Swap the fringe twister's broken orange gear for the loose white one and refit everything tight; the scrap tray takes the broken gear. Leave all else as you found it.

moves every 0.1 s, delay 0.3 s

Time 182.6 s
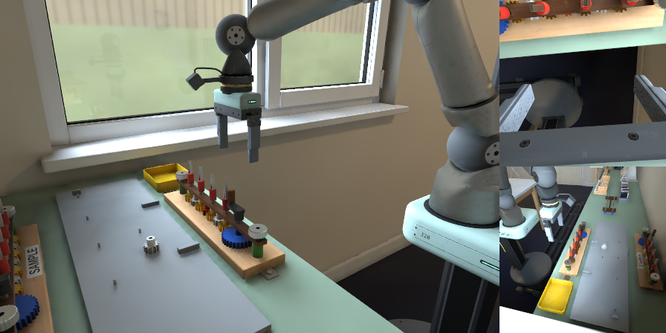C520 R491553421500600500445500584110e577468425

hold
R500500492500509500500
R501500479500523500460
R501501468500535500460
R501502461500544500460
R501502457500548500460
R502502456500549500500
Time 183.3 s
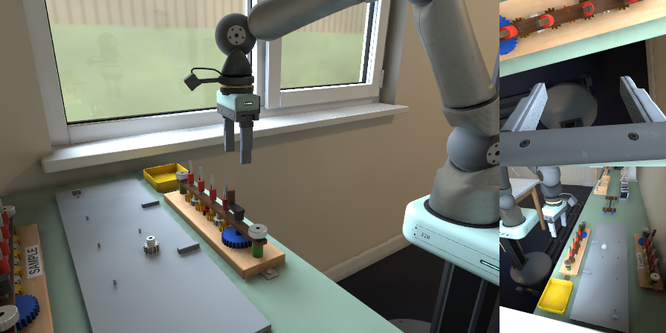C520 R492553413500600500474500597070e578468421

R502502458500549500500
R502501460500547500500
R502501465500540500500
R501501471500532500500
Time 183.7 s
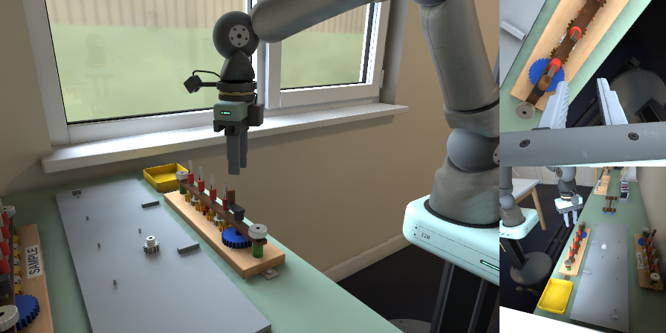C520 R492554394500600500546500589030e577470411

R500501482499521500500
R500501493499509500500
hold
R500500500
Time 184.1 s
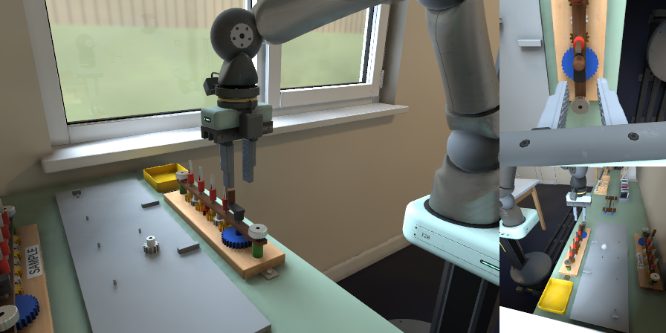C520 R493555381500600500582500557030e577472404

hold
R500507500
R500517500
R500524500
R500527500
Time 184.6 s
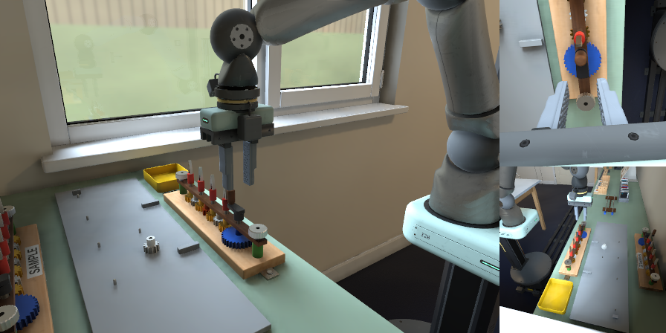C520 R493555381500600500583500555030e577472404

R500524500
R500519500
R500511500
hold
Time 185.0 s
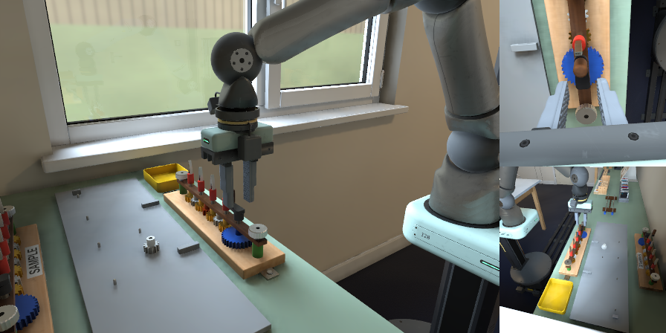C520 R493566381500600500583500555030e574475402

hold
R500500500501500500470
R500500500
hold
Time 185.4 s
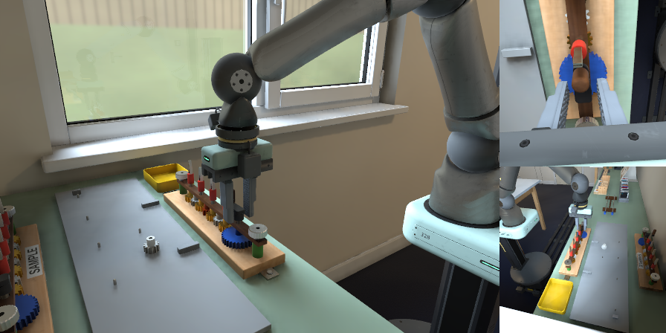C520 R493570381500600500583500555030e573475402

hold
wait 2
R500489500
R497479499499500500500
R488476494498500500500
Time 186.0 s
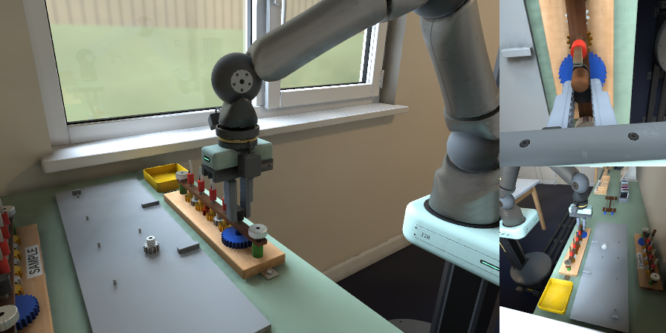C520 R493570381500600500583500555017e573475401

R476487488498500499500
R466500482498500498500
R462512480497500498500
R466526482496500498500
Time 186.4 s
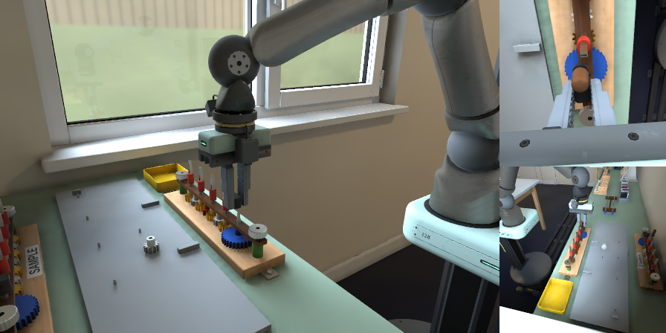C520 R489562379500600499583500555017e571477401

R474534486496500498500
R484535492497500499500
R493531496498500499500
R498522499
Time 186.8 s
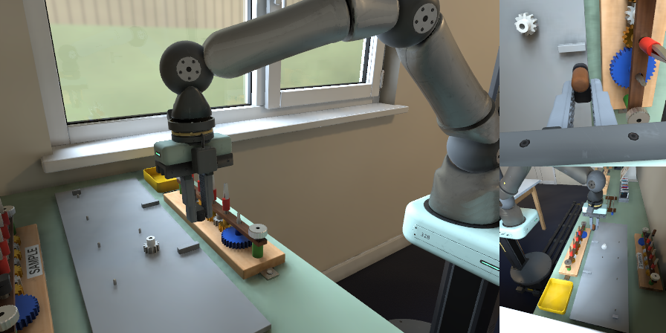C520 R474569371504600494583499555017e555493398

R500516500499500500500
R501507500
hold
hold
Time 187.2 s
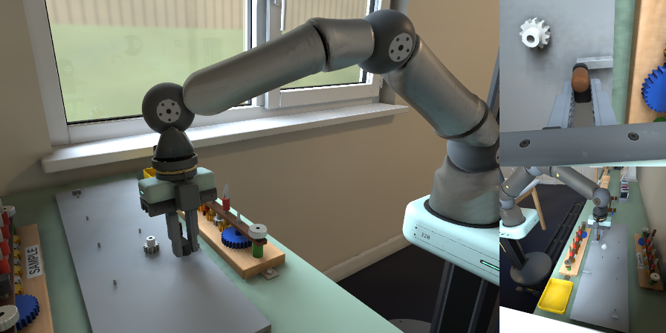C520 R471581369506599492583499555017e552498397

R500500500500500500513
hold
hold
hold
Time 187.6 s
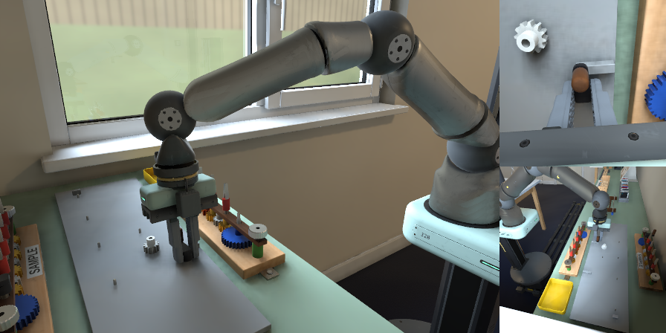C520 R471582370506599491583500555019e552498397

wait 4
R500486500
R500470500501500500500
R503458504502500501500
R507455509503500502500
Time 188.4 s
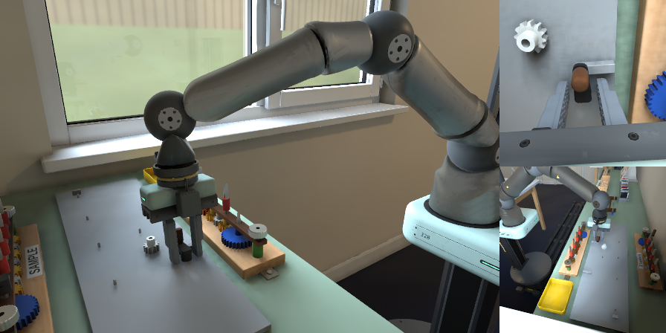C520 R471580370506599491583500555030e552497397

R513454518503500502500
R520461526503500502500
R525474533503500502500
R528488535503500502500
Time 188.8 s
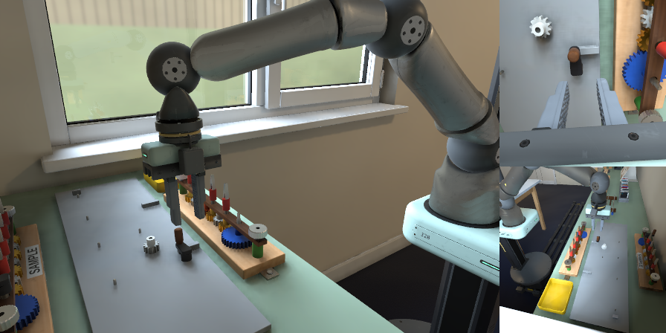C520 R475561374503600495583500555030e559488399

R522504529503500501500
R514515519
R506526509501500500500
R502531503
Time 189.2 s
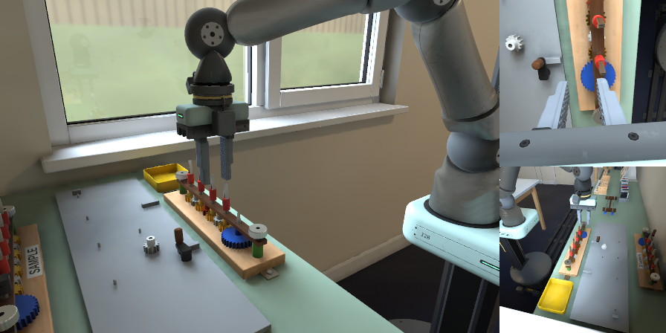C520 R485555388500600499583501555030e571475405

R500529499
R500521499
R500510500
R500503500
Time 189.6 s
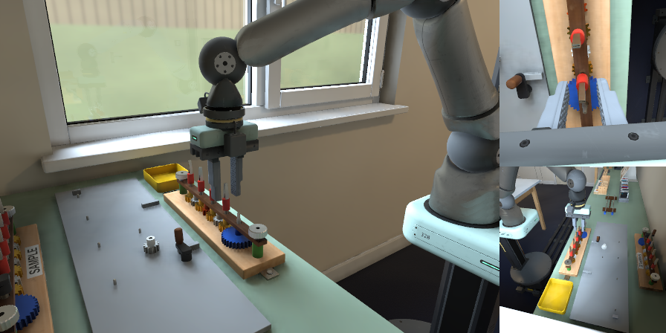C520 R487567390500600500583500555030e570476405

hold
R500500500500500500470
hold
hold
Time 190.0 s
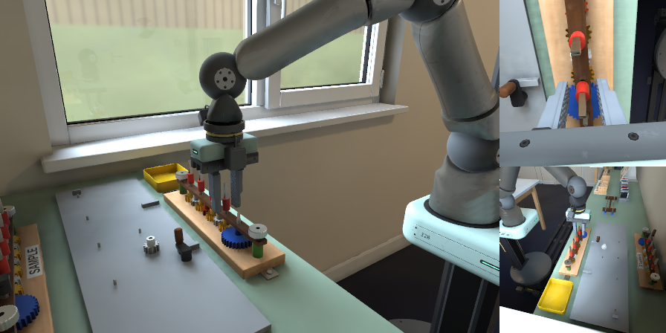C520 R487570390500600500583500555030e570477405

hold
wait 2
R500489500
R500479498
R502475489
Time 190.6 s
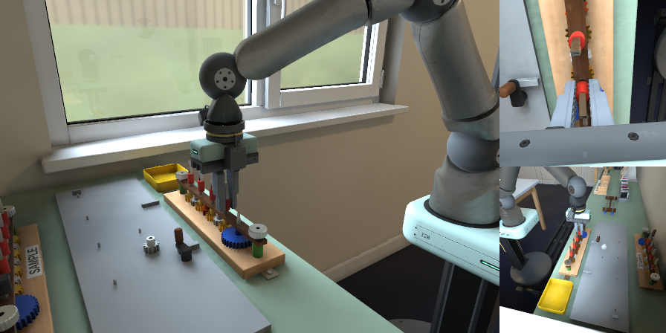C520 R487570390500600500583500555013e570477405

R504483477
R506490464
R508494456
R508499453
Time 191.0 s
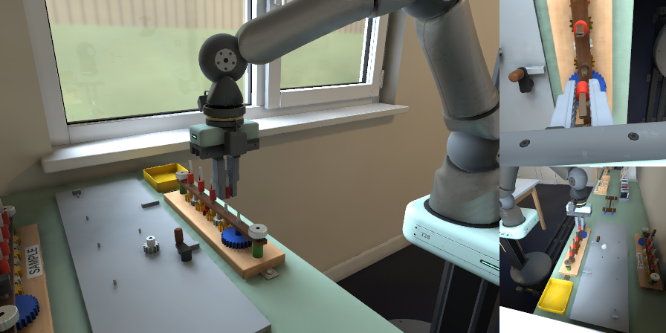C520 R488561385500600500583500555013e572475404

R508503453
R508507453
R508510453
R508514455
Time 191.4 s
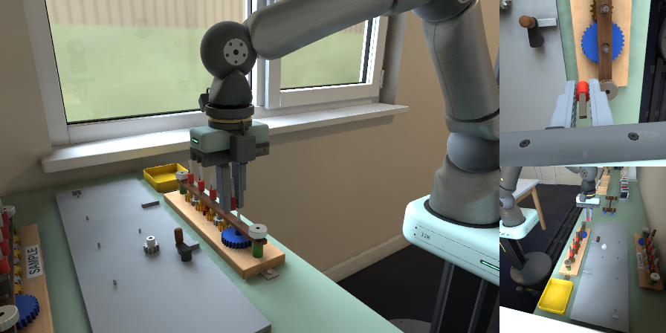C520 R491560365500600500583500555013e573478396

R507519457
R506525463
R505530470
R503530482
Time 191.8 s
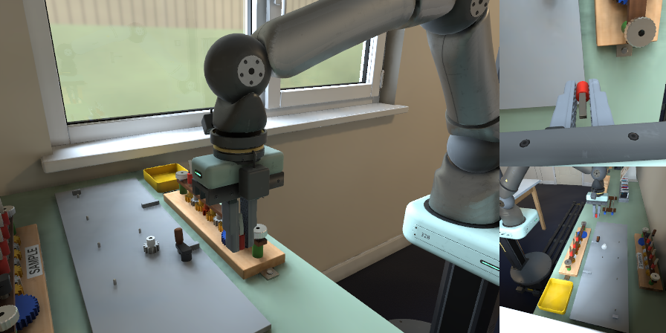C520 R495566345500600500583500555013e572484386

R502527491
R501520497
R500514499
hold
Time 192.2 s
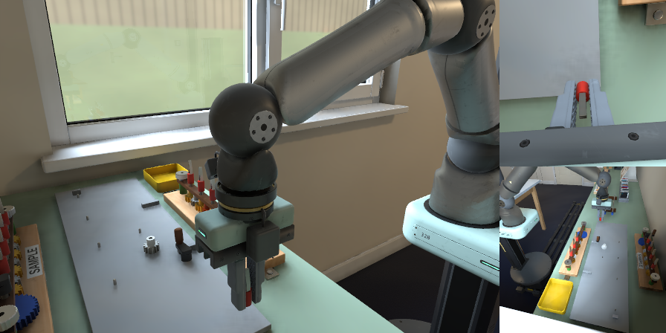C520 R497579336500600500583500555013e570490380

R500502501
hold
hold
R500500500500500500515
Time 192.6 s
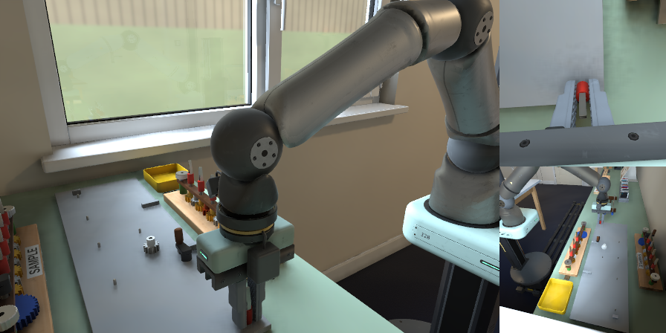C520 R497583336500600500583500555013e569491379

hold
hold
hold
hold
hold
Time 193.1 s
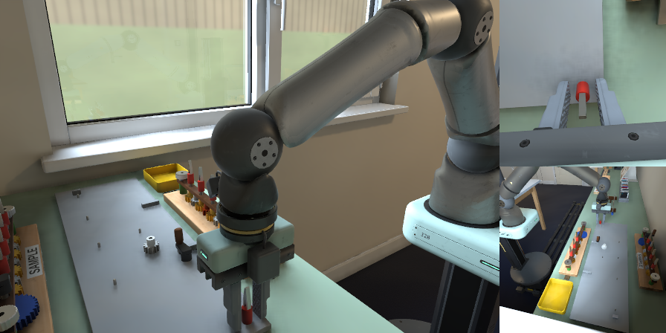C520 R497583336500600500583500555028e569491379

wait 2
R500486500
R500471501
R500463502
R498462505
R495463517
R492467530
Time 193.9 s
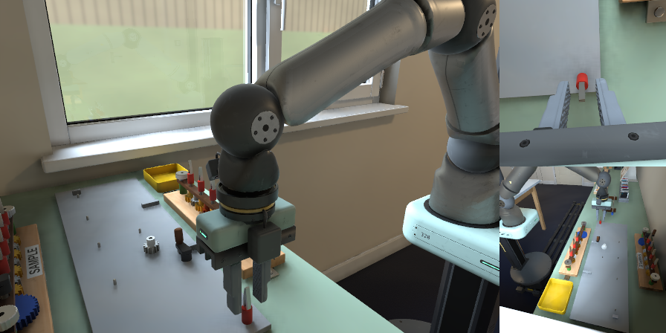C520 R497572336500600500583500555028e571488381

R490474539
R489481544
R488486546
R488490548
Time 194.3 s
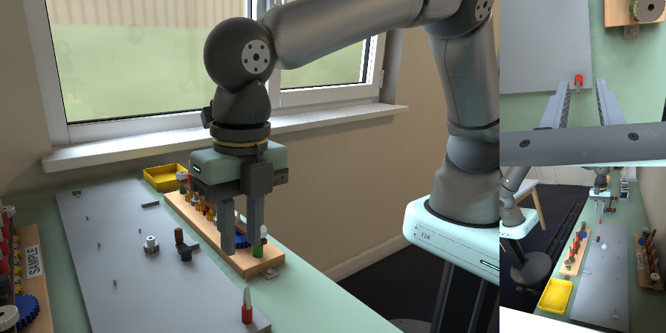C520 R494558348500600500583500555028e573482389

R488493548
R488495549
R488498549
R488501549
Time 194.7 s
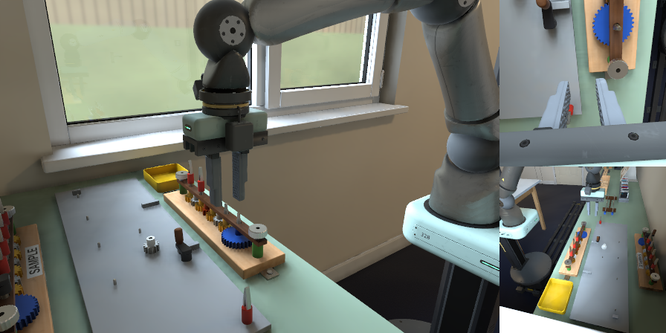C520 R488553369500600499583500555028e572478398

R488504547
R488507545
R491512534
R495518521
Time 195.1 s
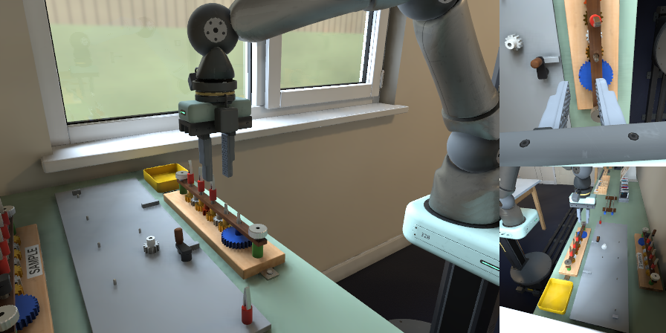C520 R483553390500600499583500555028e570476406

R498525509
R499530503
R500526500
R500519500
